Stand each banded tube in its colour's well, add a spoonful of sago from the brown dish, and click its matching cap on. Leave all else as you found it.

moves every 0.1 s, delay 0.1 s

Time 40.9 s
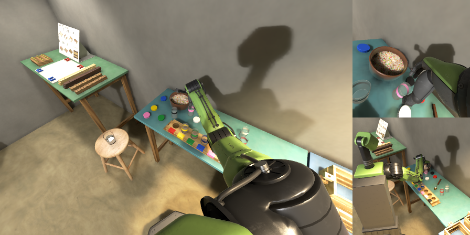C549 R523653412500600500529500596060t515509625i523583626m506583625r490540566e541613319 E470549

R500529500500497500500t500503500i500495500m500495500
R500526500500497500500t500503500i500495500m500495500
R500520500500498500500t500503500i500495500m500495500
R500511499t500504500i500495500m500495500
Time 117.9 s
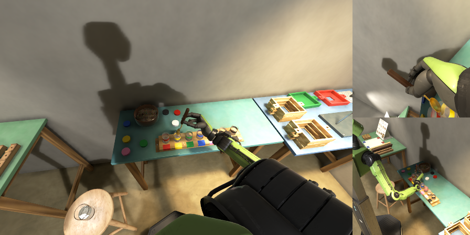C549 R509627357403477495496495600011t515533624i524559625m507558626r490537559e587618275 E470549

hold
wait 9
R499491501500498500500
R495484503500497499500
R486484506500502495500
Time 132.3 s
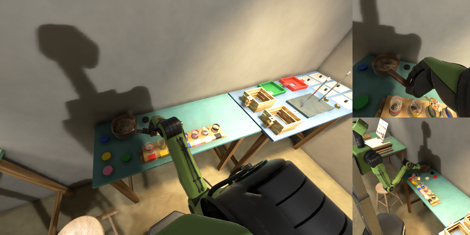C549 R469640350459591502493495600011t515533624i524559625m508558626r490537559e524638272 E470549

R509494509501512510500
R510494508501512511500
R510493507501512511500
R511493506502511512500
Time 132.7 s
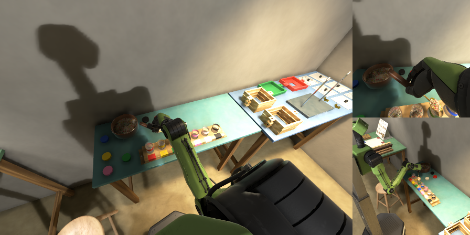C549 R472637353448585510509494599011t515533624i524559625m508558626r490537559e529638272 E470549

R512494504503510512500
R513493502504509513500
R513493501504508513500
R513493500504507513500
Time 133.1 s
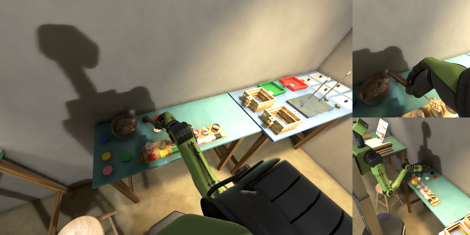C549 R477634356434572523527494596011t515533624i524559625m508558626r490537559e540638268 E470549

R513493499505506513500
R513494498505504513500
R514494496505503514500
R515494495506501515500
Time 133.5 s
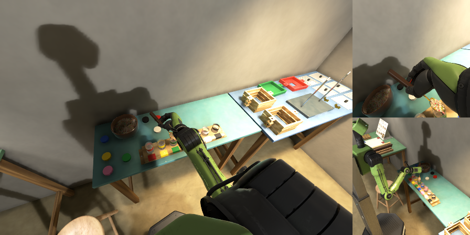C549 R482630356424556532535494594011t515533624i524559625m508558626r490537559e554637263 E470549

R516495494506498516500
R519496492507493519500
R520496492507488521500
R520498494505483521500
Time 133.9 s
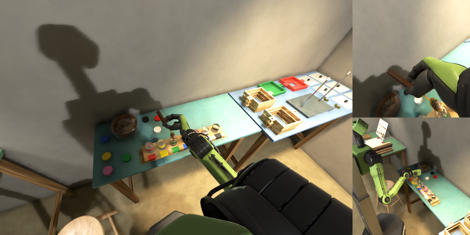C549 R489627353410532530530494595011t515533624i524559625m508558626r490537559e577627263 E470549

R519499497503482521500
R520502500502482522500
R522503501502485523500
R522505502501488523500
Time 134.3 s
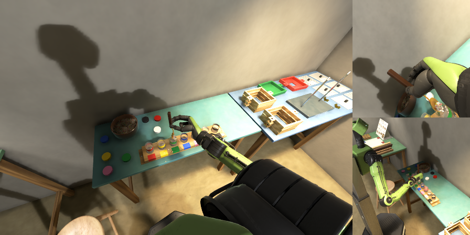C549 R495626351401506510510495599011t515533624i524559625m508558626r490537559e588618268 E470549

R519505502500492521500
R511504501500496513500
R504500500500499505500
R500499499
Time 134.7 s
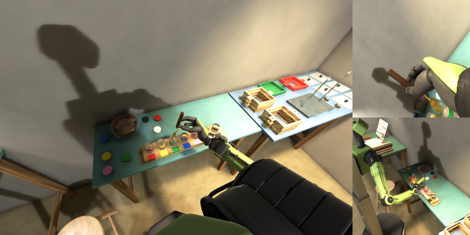C549 R503627351402478497498496600011t515533624i524559625m508558626r490537559e586619269 E470549

hold
hold
hold
hold
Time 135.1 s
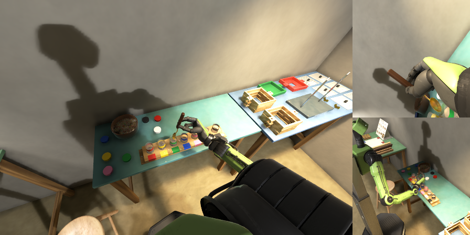C549 R504628351403477497498496600011t515533624i524559625m508558626r490537559e586620269 E470549

hold
R498492501500498500500
R494484503500497499500
R484485505500503497500
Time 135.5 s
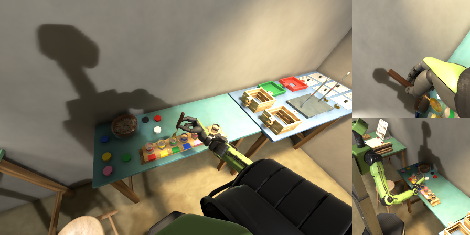C549 R503626351403478496497496600011t515533624i524559625m508558626r490537559e587619271 E470549

R473491505500511495500
R462494505500518493500
R455495506500523491500
R449496511499523490500
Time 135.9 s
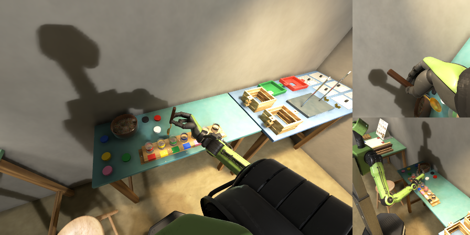C549 R491621354402485514514496599011t515533624i524559625m508558626r490537559e573629264 E470549

R443497516497520489500
R440498520496514488500
R439498522496507488500
R441499523496502488500
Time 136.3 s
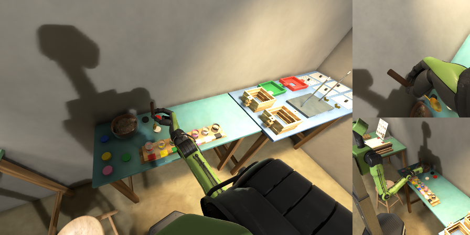C549 R470621361407499537537495593011t515533624i524559625m508558626r490537559e543639260 E470549

R444499523495498488500
R449500522495496489500
R455500521496495491500
R462501523493496495500
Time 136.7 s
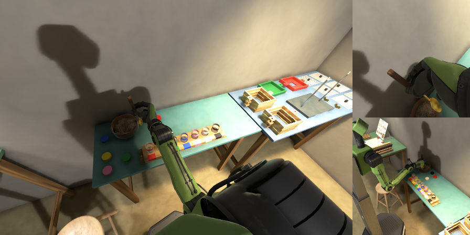C549 R446621371408517536535495593011t515533624i524559625m508558626r490537559e515637269 E470549

R467501525489497498500
R470502522489496495500
R470502516493495491500
R459502514498492488500
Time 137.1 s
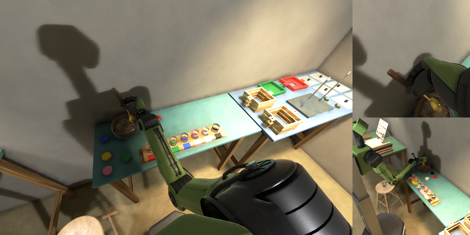C549 R431621380408527527530505595011t515533624i524559625m508558626r490537559e504631282 E470549

R447502513501490488500
R442504511504489489500
R445507509507490490500
R458513507506492492500
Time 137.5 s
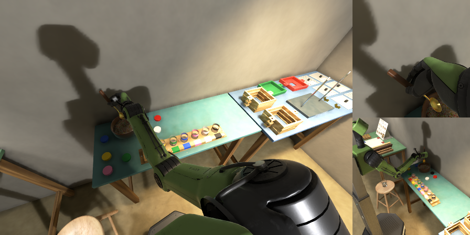C549 R407624385411543514515499599011t515533624i524559625m508558626r490537559e488616296 E470549

R473519505503495495500
R488524504
R497524502500500499500
R501516501
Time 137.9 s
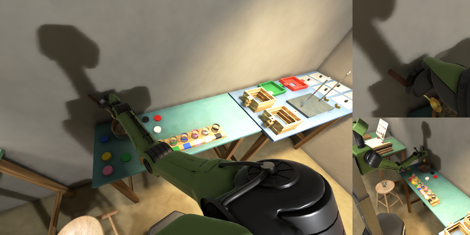C549 R397631386413548510509494599011t515533624i524559625m508558626r490537559e484610301 E470549

R501506501
hold
hold
hold
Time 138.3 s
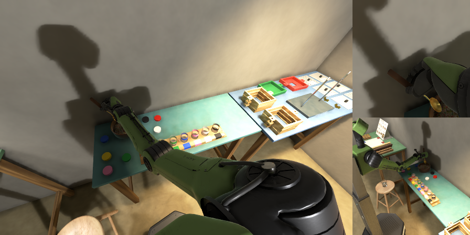C549 R397635387413549511509494599011t515533624i524559625m508558626r490537559e484609302 E470549

hold
R501510499500500499500
R501520499500500497500
R503526500500500497500
R504524502500500496500
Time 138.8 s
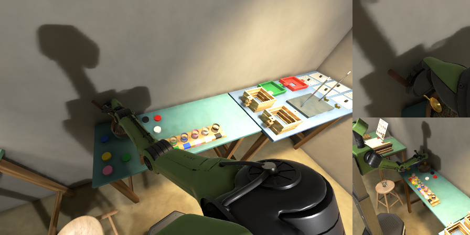C549 R397640387414551510508494599011t515533624i524559625m508558626r490537559e485609302 E470549

R504520501499498492500
R503514501499495487500
R503512499499493484500
R503510498500492483500
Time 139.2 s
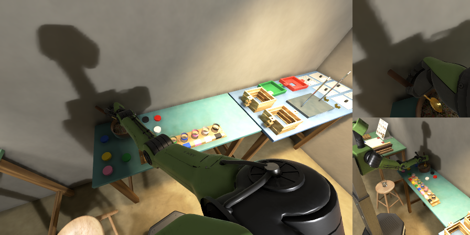C549 R399649387424564505501494600011t515533624i524559625m507558626r490537559e484604307 E470549

R507509498500492485500
R512507499501494487500
R518506501500497491500
R521504502500499494500
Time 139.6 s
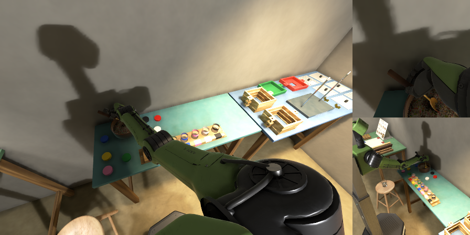C549 R403653386436577499491494599011t515533624i524559625m507558626r490537559e484603308 E470549

R514505499501497493500
R505508494501493490500
R497509491502489488500
R494509488503487487500
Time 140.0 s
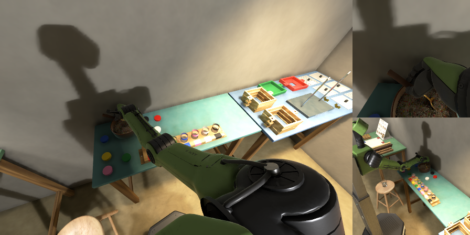C549 R408656384448585495481494598011t515533624i524559625m507558626r490537559e486605308 E470549

R494506487502488489500
R495502489502490492500
R496495494501496498500
R497490498499502503500
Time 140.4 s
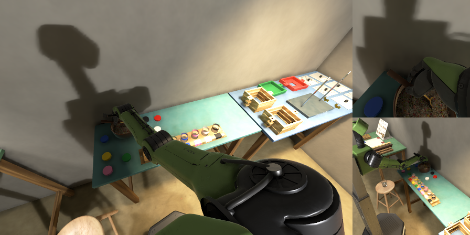C549 R407658380459591491467495594011t515533624i524559625m508558626r490537559e484603308 E470549

R499487502498505505500
R500486504498506506500
R501487505498507507500
R502488506499507508500
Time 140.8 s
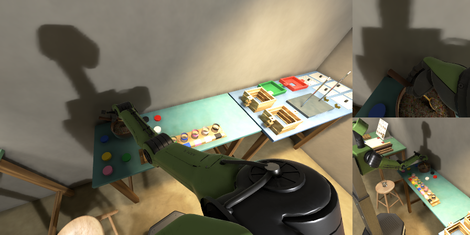C549 R406653381452587492475495597011t515533624i524559625m508558626r490537559e484605306 E470549

R503489506499507508500
R503488505499506507500
R501490502
R499492499
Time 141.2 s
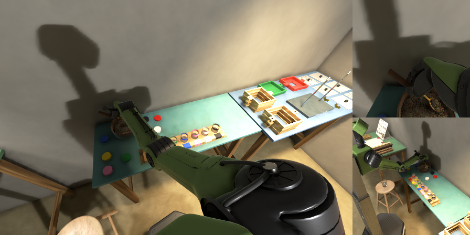C549 R407648383442582496485494599011t515533624i524559625m508558626r490537559e486608305 E470549

R496496495500497497500
R495500492501493494500
R493501490502490491500
R493503488502488490500
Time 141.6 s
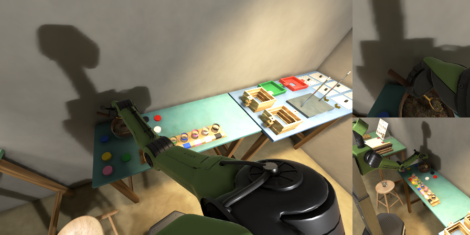C549 R406647381447585493478494597011t515533624i524559625m508558626r490537559e485608304 E470549

R494503485503487489500
R495504483504485489500
R497503482505484489500
R499504482505484489500
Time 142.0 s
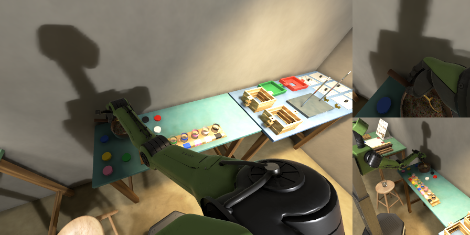C549 R404649375463592489458495591011t515533624i524559625m508558626r490537559e482605304 E470549

R501504482505483490500
R502504482505483490500
R503502484504485491500
R503502487502487492500
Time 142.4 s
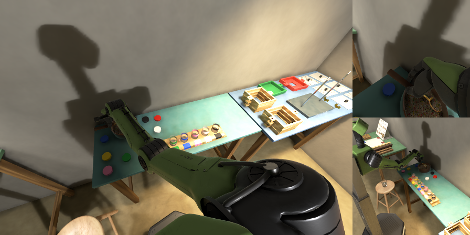C549 R405651367481598489437496577011t515533624i524559625m508558626r490537559e481606301 E470549

R501501493501492494500
R500500497
hold
hold
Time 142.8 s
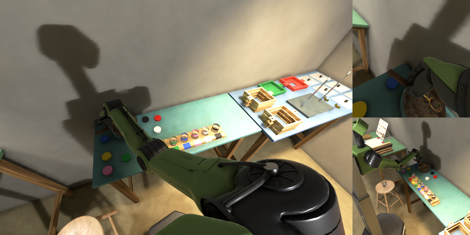C549 R406651364488599489429499571011t515533624i524559625m508558626r490537559e480606301 E470549

hold
hold
hold
R505491500498501500500
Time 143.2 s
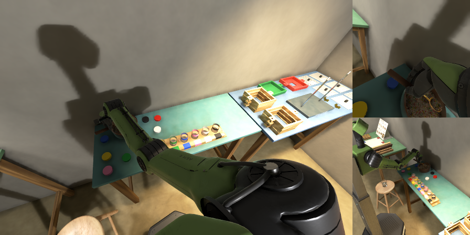C549 R406651364488599489430500571011t515533624i524559625m508558626r490537559e480606301 E470549

R511483500496504499500
R523480499494507500500
R534482496493510500500
R542487494495510500500
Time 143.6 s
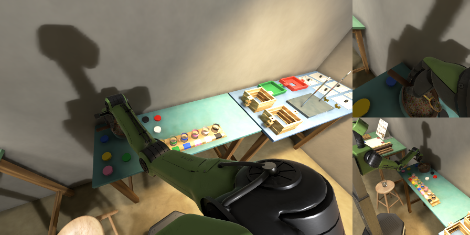C549 R413644364487598484435504576011t515533624i524559625m508558626r490537559e482608300 E470549

R544492493497509500500
R544497490499508500500
R544499488500507500500
R543501487502505499500
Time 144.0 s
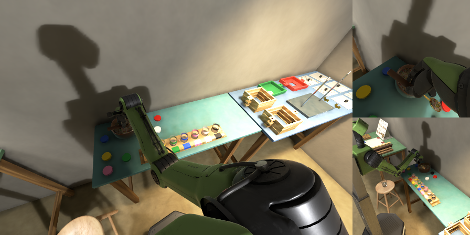C549 R431641360484597483445506584011t515533624i524559625m508558626r490537559e490618294 E470549

R543503486504503498500
R542505484505502498500
R539505483507500498500
R535506484507499497500
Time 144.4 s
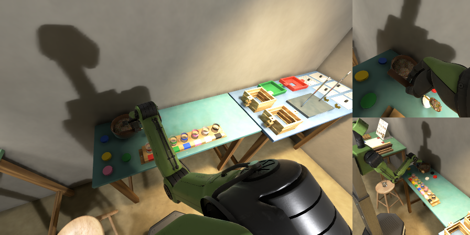C549 R448643354485598489449502586011t515533624i524559625m508558626r490537559e501628285 E470549

R532506485506499496500
R536505489504503497500
R540503492502509498500
R544502494501512499500
